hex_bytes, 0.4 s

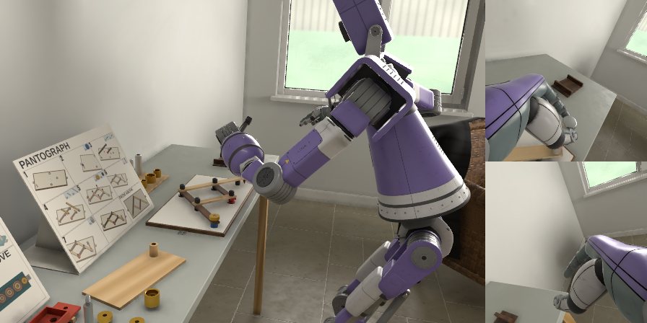R 271 421 1896, -81 58 12, 15 0 99, 19, tips 15 23 124, 15 71 126, 7 44 74, -10 40 66. L 29 477 1586, 59 65 48, 63 0 -78, 9, tips 15 -29 124, 15 -62 126, 7 -45 63, -10 -43 55. Base. Camera 1422, 1 30 95, 100 -4 0

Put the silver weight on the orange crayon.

800800800800800800CE38008008008008008008008008008008008007A880084D800800800FFF800800800800800800800800800800800800800800800
